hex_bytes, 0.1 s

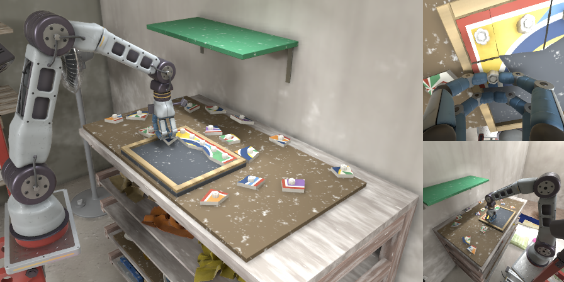R -170 663 1289, 0 100 -1, 45 -1 -89, 14, tips 18 -15 130, 18 15 131, -18 6 129, -18 -6 129. Base. Camera 712, 0 47 88, 100 0 0

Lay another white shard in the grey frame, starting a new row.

8047FD819800800800FF5800800800800800800800800800800800800800800800
